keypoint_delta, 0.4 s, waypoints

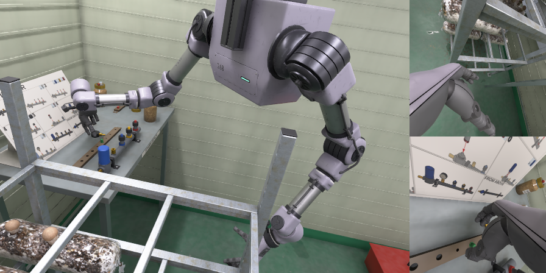R -435 608 1027, 39 91 -13, -53 34 78, 62, tips 15 8 124, 24 85 125, 5 85 125, -11 40 66, -27 37 60. L 205 788 636, -68 44 58, 22 -64 74, 96, tips 15 12 123, 26 -105 124, 5 -106 125, -16 -106 122, -40 -102 103. Base. Camera 1546, 6 48 88, 99 -13 0

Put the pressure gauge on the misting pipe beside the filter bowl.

R515490549409543512472496537t500500500i500501500m500500500r500500500l500500500 L500500500i500500500m500500500 B500500500
